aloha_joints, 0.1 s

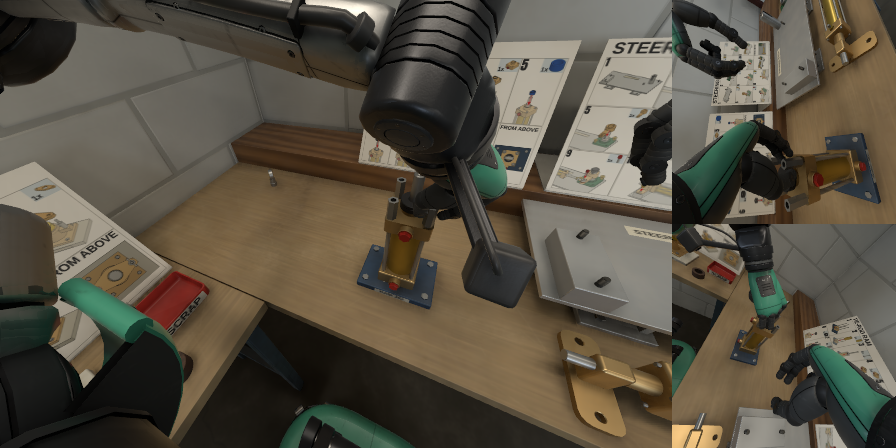R joints 110 66 -69 108 118 -83 -22, 441 -183 1121, 1 0 -100, 34 94 0, 26, tips 14 26 124, 24 67 125, 6 67 125, -10 40 66, -21 39 59. L joints 142 36 -105 132 80 -66 36, 412 21 1046, 37 33 -87, -57 82 7, 15, tips 17 -31 123, 25 -63 125, 7 -60 125, -10 -41 59, -22 -40 53. Torso joints 206. Base. Head 24 36. Camera 153 36 1257, 63 33 -71, 40 -91 -7
[2.478, 0.635, -1.832, 2.298, 1.392, -1.146, 0.620, 0.16, 0.017, -0.031, 0.123, 0.025, -0.063, 0.125, 0.007, -0.060, 0.125, -0.010, -0.041, 0.059, -0.022, -0.040, 0.053, 1.923, 1.147, -1.202, 1.884, 2.068, -1.441, -0.375, 0.27, 0.014, 0.026, 0.124, 0.024, 0.067, 0.125, 0.006, 0.067, 0.125, -0.010, 0.040, 0.066, -0.021, 0.039, 0.059, 0.206, 0.000, 0.000, 0.000, 0.420, 0.630]

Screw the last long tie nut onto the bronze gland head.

[2.545, 0.361, -1.862, 2.134, 1.505, -1.442, 1.106, 0.15, 0.017, -0.032, 0.123, 0.025, -0.063, 0.126, 0.007, -0.059, 0.125, -0.010, -0.041, 0.059, -0.021, -0.040, 0.053, 1.925, 1.148, -1.200, 1.885, 2.069, -1.442, -0.374, 0.27, 0.015, 0.026, 0.124, 0.024, 0.067, 0.125, 0.006, 0.067, 0.125, -0.010, 0.040, 0.065, -0.021, 0.039, 0.059, 0.206, 0.000, 0.000, 0.000, 0.420, 0.629]
